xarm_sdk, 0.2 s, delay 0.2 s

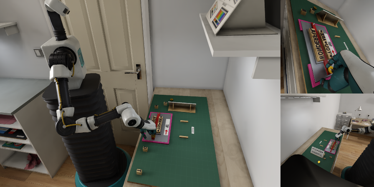R 421 -353 48, 1 0 -100, 90 43 1, 20, tips 15 24 124, 15 74 126, 6 44 74, -10 40 66, -21 39 59. Base. Camera 354 -1086 789, 5 85 -52, 99 -11 -9
arm.set_servo_cartesian([420.8, -352.5, 47.9, 179.7, 0.1, 115.3])
arm.set_gripper_position(174)
arm.move_thumb(15.1, 24.4, 124.2)
arm.move_index(15.1, 74.1, 126.5)
arm.move_middle(6.3, 43.9, 74.0)
arm.move_ring(-9.7, 40.3, 65.6)
arm.move_little(-20.9, 39.3, 59.4)
base.move(0.0, 0.0, 0.0)

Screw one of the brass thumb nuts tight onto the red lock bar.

arm.set_servo_cartesian([432.3, -357.2, 46.9, 179.7, 0.2, 115.3])
arm.set_gripper_position(178)
arm.move_thumb(15.0, 25.1, 124.2)
arm.move_index(14.2, 74.3, 125.6)
arm.move_middle(6.1, 43.1, 74.1)
arm.move_ring(-9.8, 40.3, 65.4)
arm.move_little(-21.4, 39.7, 59.5)
base.move(0.0, -0.1, 0.0)
